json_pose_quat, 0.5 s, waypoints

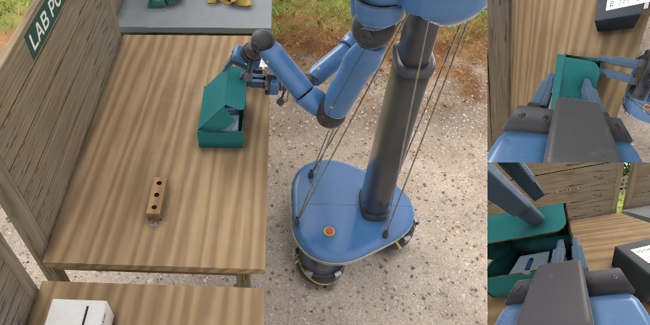R 438 -102 129, 100 -7 1, -7 -100 4, 16. L 479 -55 208, 46 -35 -82, -87 2 -49, 56. Base. Camera 351 1395 1346, 5 -66 -75, -100 -5 -2
{"right": {"position": [0.438, -0.102, 0.129], "rotation": [0.039, 0.705, -0.012, 0.708], "gripper": 0.016}, "left": {"position": [0.479, -0.055, 0.208], "rotation": [0.057, -0.633, 0.713, -0.296], "gripper": 0.056}, "base": [0.000, 0.000, 0.000]}

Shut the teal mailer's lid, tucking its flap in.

{"right": {"position": [0.436, -0.138, 0.120], "rotation": [0.224, 0.764, 0.195, 0.573], "gripper": 0.007}, "left": {"position": [0.480, -0.055, 0.206], "rotation": [0.060, -0.635, 0.711, -0.298]}}
